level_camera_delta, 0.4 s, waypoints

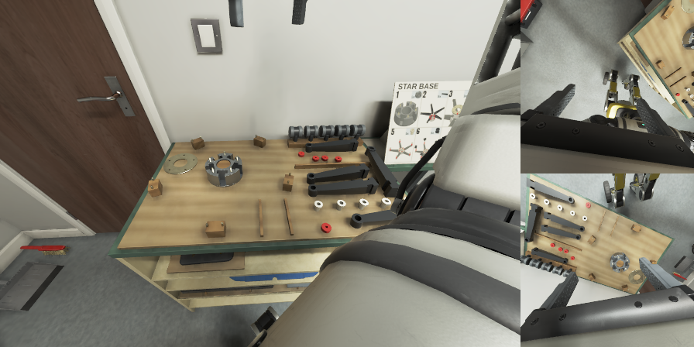R 16 3 351, 0 100 0, -79 0 -61, 110. L -342 -36 -27, 0 100 0, 79 0 62, 110. Base. Head -38 43. Camera 449, 0 68 73, 100 0 0

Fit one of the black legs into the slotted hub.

R535501509510549494500 L500500500 B500500500
